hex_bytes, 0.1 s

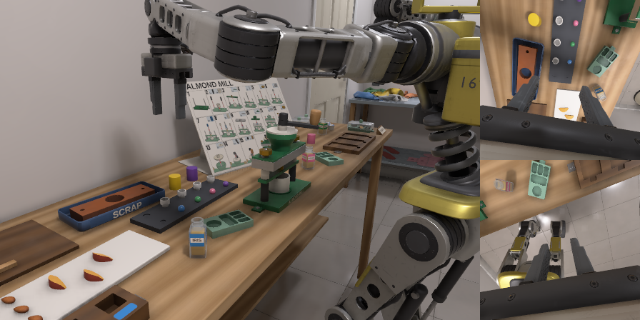R 422 102 1103, 0 100 0, 64 0 77, 34. L -155 137 770, -1 100 0, 78 0 -63, 66. Base. Camera 1193, 0 31 95, 100 0 0

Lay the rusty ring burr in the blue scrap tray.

800800800800800800B1580080080080080080066C800800800
